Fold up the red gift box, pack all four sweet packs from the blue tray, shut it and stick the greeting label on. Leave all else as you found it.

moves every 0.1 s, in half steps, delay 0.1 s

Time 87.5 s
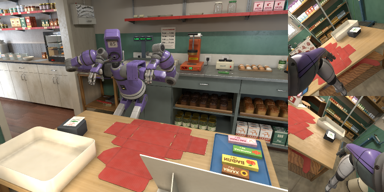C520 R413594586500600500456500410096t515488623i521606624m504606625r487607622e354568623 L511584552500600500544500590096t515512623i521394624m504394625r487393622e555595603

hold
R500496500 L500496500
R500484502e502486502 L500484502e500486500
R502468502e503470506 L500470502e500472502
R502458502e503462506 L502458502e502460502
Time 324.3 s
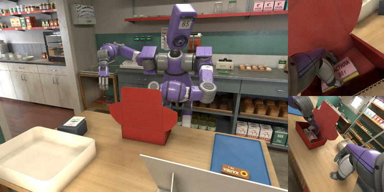C520 R439590537498600499507499400037t515521625i521573625m504573625r487573621e449539634 L504633480503599510533490594052t515489624i524423626m507423625r490456555e586587490

Lt500501500i500498500m500498500
Lt500501500i500497500m500497500
L500500500t500502500i500497500m500497500
Lt500505500i500492500m500493500r500502504
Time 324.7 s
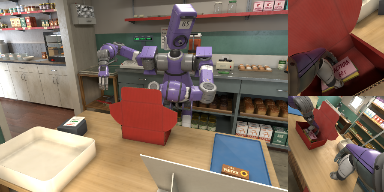C520 R439590537498600499507499400037t515521625i521573625m504573625r487573621e449539634 L504633480503599510533490594057t515492624i524420626m507420625r490456555e586587490

Lt500504500r500503506
Lt500501500m500495500r500503507
Lt500499500r500501506
Lr500500504
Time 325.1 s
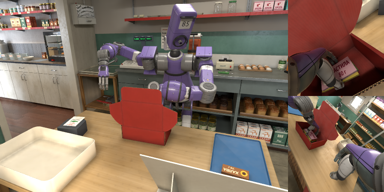C520 R439590537498600499507499400037t515521625i521573625m504573625r487573621e449539634 L504633480503599510533490594066t515495624i524413626m507413625r490460563e586587490

Lt500499500
L502484502498500500500r500500501
L504456504494500501500r500500501
L507426507490500503500
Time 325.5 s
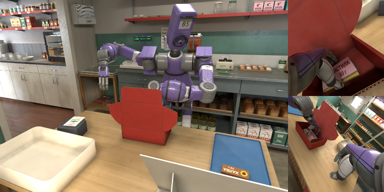C520 R439590537498600499507499400037t515521625i521573625m504573625r487573621e449539634 L504629480503600508533492594066t515494624i524413626m507413625r490460566e586586489

L515408507488500505500e509456485
L547418496490500503500e542456480
L592444478492502503500
L628474465496504502500
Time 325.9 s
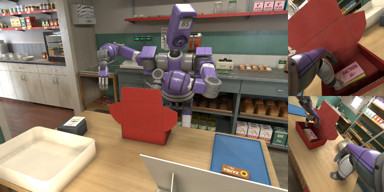C520 R439590537498600499507499400037t515521625i521573625m504573625r487573621e449539634 L514612478499600499534501594066t515494624i524413626m507413625r490460566e596578486

L646492459498504500500e658496506
L646500457498504500500e662492525
L649502455498506500500e667488545
L641502447498506500500e655484560
